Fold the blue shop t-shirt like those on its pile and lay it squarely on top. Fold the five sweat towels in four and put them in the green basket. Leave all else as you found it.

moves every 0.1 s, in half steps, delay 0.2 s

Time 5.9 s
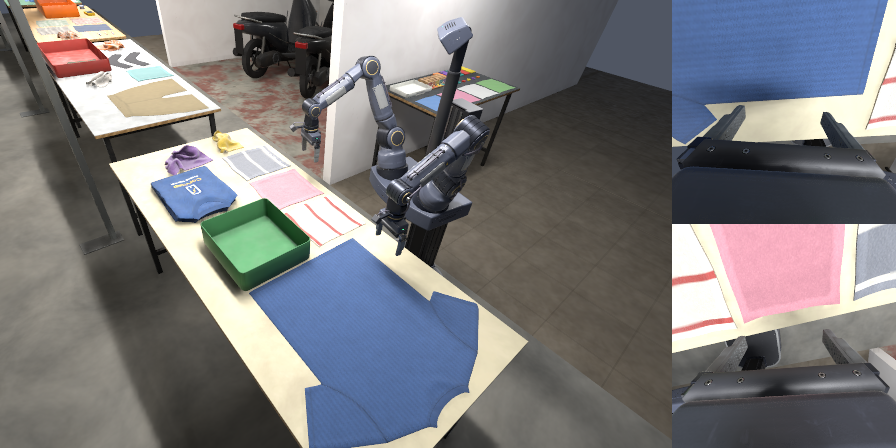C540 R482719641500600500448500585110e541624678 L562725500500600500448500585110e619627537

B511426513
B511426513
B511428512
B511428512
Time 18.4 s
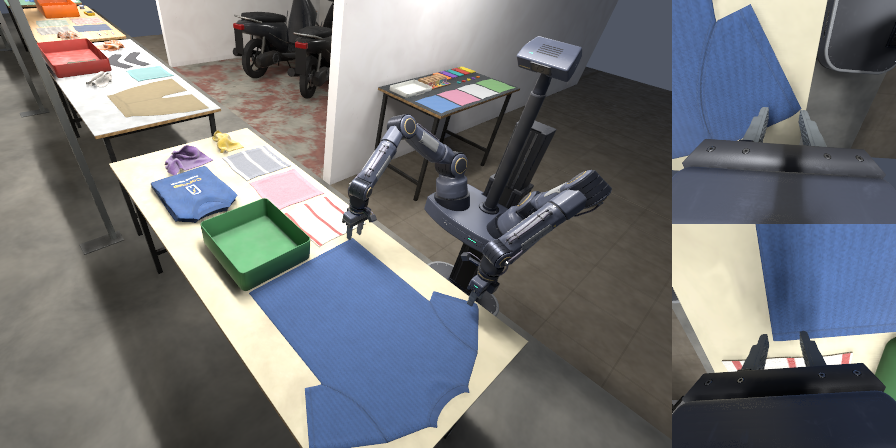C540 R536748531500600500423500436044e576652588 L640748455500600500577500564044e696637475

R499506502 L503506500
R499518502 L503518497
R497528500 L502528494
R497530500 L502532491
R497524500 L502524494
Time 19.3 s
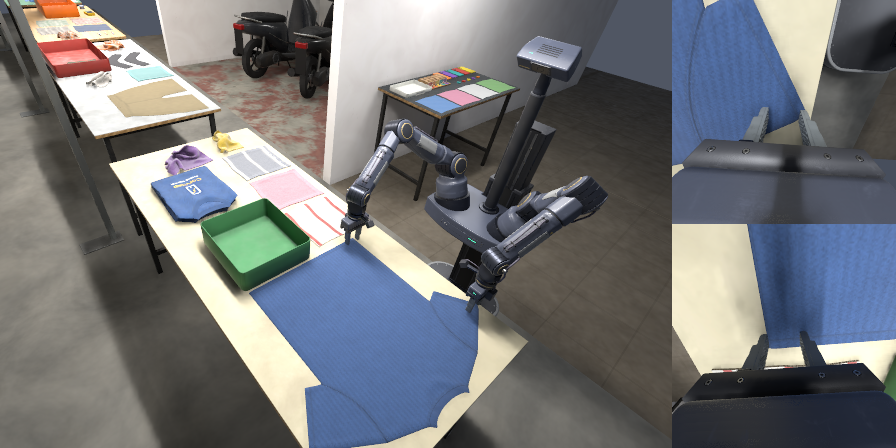C540 R535755531500600500423500436044e574656587 L640755454500600501577500564044e693641472

L502500501
R502500501 L502502501
R502502501
hold
hold
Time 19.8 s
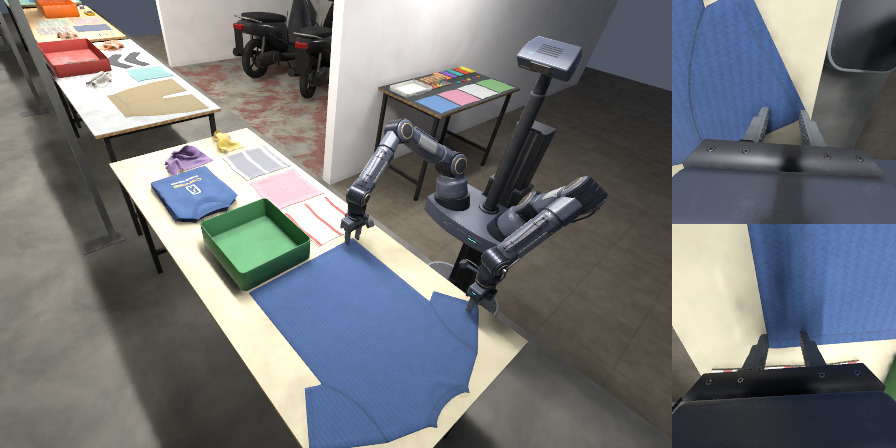C540 R535755531500600500423500436044e574656587 L640755453500600500577500564044e693641472

hold
R502500501 L502500501
R502502501 L502502501
hold
L502500501
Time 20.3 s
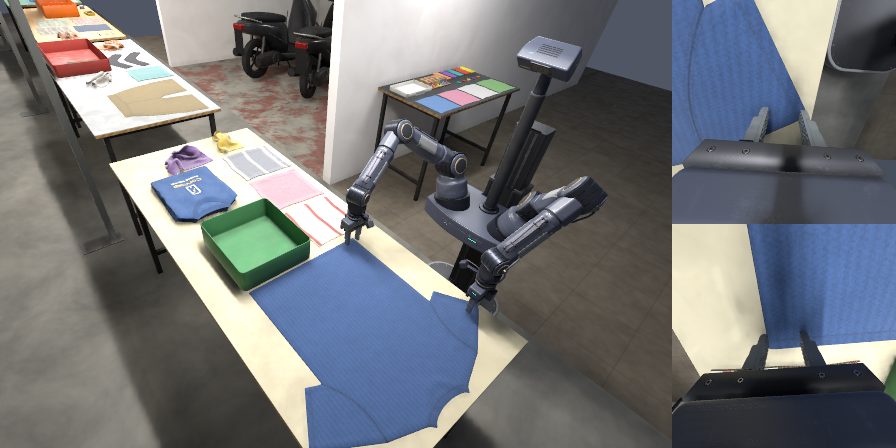C540 R535755531500600500423500436044e574656587 L640755453500600500577500564044e693641472

hold
hold
R502500501 L502500501
R502502501 L502502501
L502502501
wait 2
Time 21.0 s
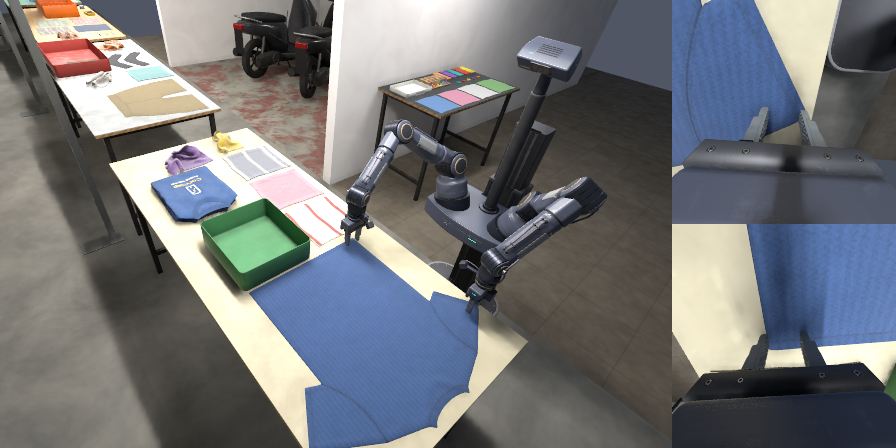C540 R535756531500600500423500436044e573656587 L640756453500600500577500564044e693642471

R500500500 L502500501
R500502500 L502502501
hold
hold
R502498501
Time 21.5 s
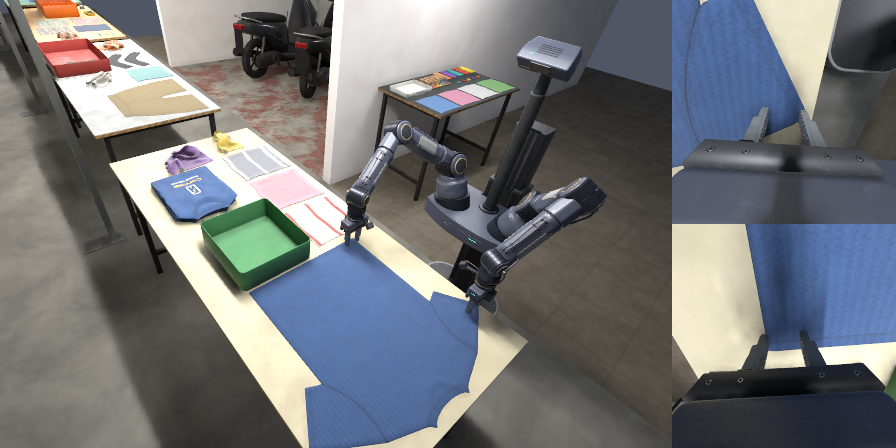C540 R535757531500600500423500436044e573657586 L640756453500600500577500564044e693642471

hold
L500500500
R502500501 L500502500
R502502501 L502502501
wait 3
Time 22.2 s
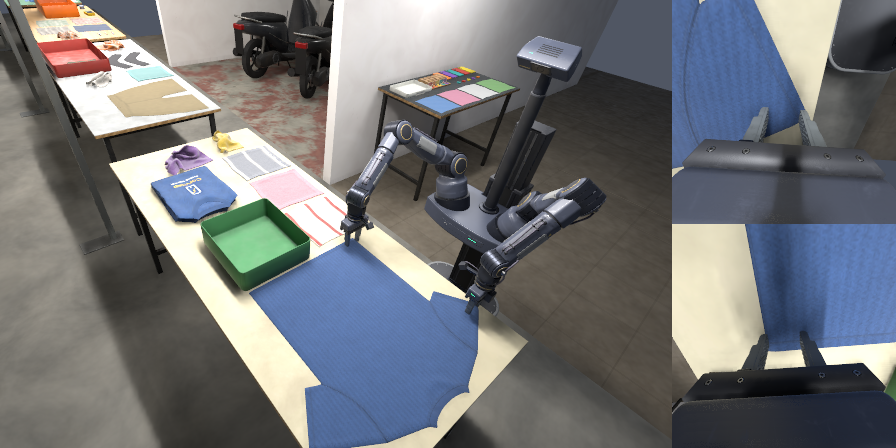C540 R535757531500600500423500436044e573657586 L640757453500600500577500564044e692642471

R502500501 L502502501
R502502501
L502502501
R502500501
hold
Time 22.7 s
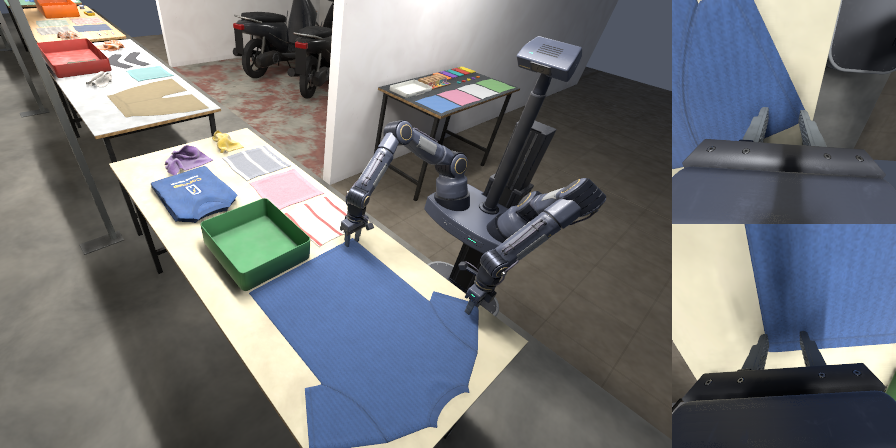C540 R535757531500600500423500436044e573657586 L640757453500600500577500564044e692642471

hold
R502502501 L502502501
L502504501
R502502501
hold
hold
R502504501
R502506501
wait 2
R502506501501500498493 L502504501500500500493
hold
R502506501500500500493
